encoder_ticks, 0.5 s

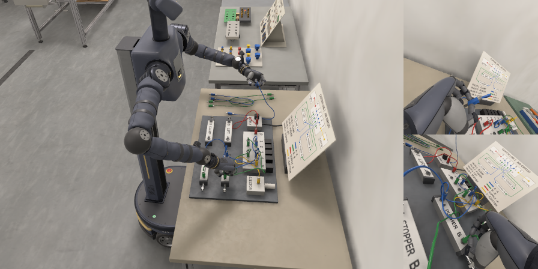R joints 45 86 -90 118 46 -13 21, 383 -329 71, 6 4 -100, 82 57 7, 0, tips 17 37 105, 19 55 107, 7 45 62, -10 43 56, -22 42 51. L joints -6 53 -12 104 126 -29 2, 487 220 199, 9 -97 -24, -100 -9 1, 2, tips 18 -34 106, 19 -57 108, 7 -45 62, -10 -43 56, -22 -42 51. Torso joints 780. Base. Camera 508 -1379 1250, -16 73 -66, 98 17 -4
2566,3029,1023,3387,2568,1901,2288,0,17,37,105,19,55,107,7,45,62,-10,43,56,-22,42,51,1983,2648,1916,3236,3477,1722,2065,2,18,-34,106,19,-57,108,7,-45,62,-10,-43,56,-22,-42,51,780,0,0,2048

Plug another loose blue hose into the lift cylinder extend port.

2563,3027,1023,3385,2562,1902,2293,20,17,22,108,17,70,107,6,44,76,-10,41,63,-21,39,59,1982,2648,1917,3236,3477,1722,2065,0,18,-41,102,20,-49,103,7,-45,62,-10,-43,56,-22,-42,51,780,0,0,2048
